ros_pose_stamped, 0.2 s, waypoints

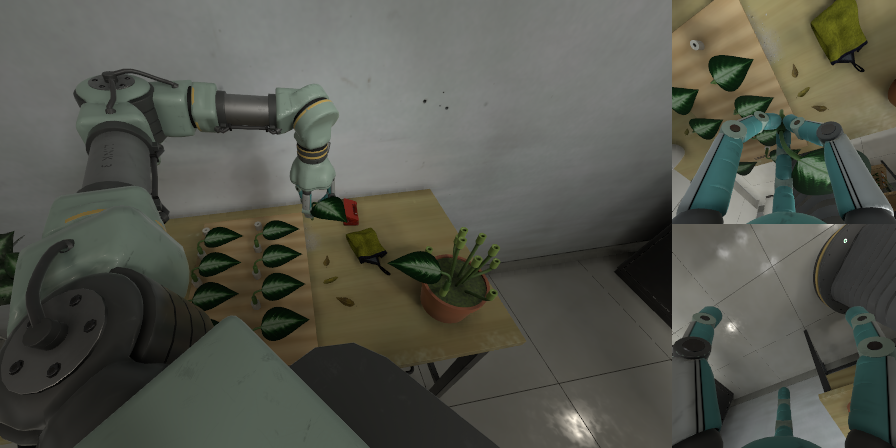R 252 -430 200, 0 0 -100, 16 99 0, 142, tips 0 -82 147, 71 41 147, -71 41 147. L 424 406 239, 0 6 -100, 82 -58 -4, 5, tips 0 7 146, 10 -7 146, -10 -6 146. Base. Head 40 46. Camera 85 52 698, 53 44 -72, 64 -77 0
right_pose: {position: {x: 0.2520, y: -0.4305, z: 0.2005}, orientation: {x: 0.083, y: 0.997, z: 0.001, w: 0.000}}
right_gripper: {position: 0.1421}
right_thumb: {thumb_x: 0.0000, thumb_y: -0.0818, thumb_z: 0.1467}
right_index: {index_x: 0.0707, index_y: 0.0408, index_z: 0.1467}
right_middle: {middle_x: -0.0707, middle_y: 0.0408, middle_z: 0.1467}
left_pose: {position: {x: 0.4242, y: 0.4063, z: 0.2392}, orientation: {x: -0.888, y: -0.458, z: -0.012, w: 0.027}}
left_gripper: {position: 0.0046}
left_thumb: {thumb_x: 0.0000, thumb_y: 0.0074, thumb_z: 0.1463}
left_index: {index_x: 0.0101, index_y: -0.0066, index_z: 0.1456}
left_middle: {middle_x: -0.0096, middle_y: -0.0062, middle_z: 0.1459}
base: {forward: 0.0000, left: 0.0000, turn_left: 0.000}
head: {pan: 0.698, tilt: 0.806}

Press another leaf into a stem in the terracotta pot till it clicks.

right_pose: {position: {x: 0.2519, y: -0.4306, z: 0.2005}, orientation: {x: 0.083, y: 0.997, z: 0.001, w: 0.001}}
left_pose: {position: {x: 0.4282, y: 0.3327, z: 0.2628}, orientation: {x: -0.931, y: -0.365, z: -0.010, w: 0.025}}
left_gripper: {position: 0.0000}
left_thumb: {thumb_x: 0.0000, thumb_y: -0.0057, thumb_z: 0.1392}
left_index: {index_x: -0.0068, index_y: 0.0037, index_z: 0.1348}
left_middle: {middle_x: 0.0074, middle_y: 0.0047, middle_z: 0.1341}
base: {forward: -0.0001, left: 0.0001, turn_left: 0.000}
